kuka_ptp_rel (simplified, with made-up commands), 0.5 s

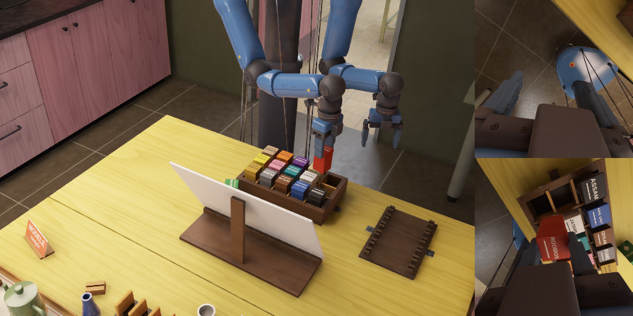R joints -45 26 85 0 -111 -4, 434 139 181, 0 0 -100, 76 -65 0, 43. L joints 29 -15 125 0 -110 -30, 300 340 127, 0 0 -100, 0 -100 0, 94. Torso joints 824. Base. Camera 1692 -42 1074, -80 -6 -60, -7 100 0

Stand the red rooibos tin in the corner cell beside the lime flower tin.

R: PTP_REL {A1 -2.76, A2 3.92, A3 -7.37, A4 -0.15, A5 3.61, A6 -7.86}
R: GRIP(33.6)
L: PTP_REL {A1 -0.07, A2 -0.05, A3 0.08, A4 -0.02, A5 -0.01, A6 0.06}
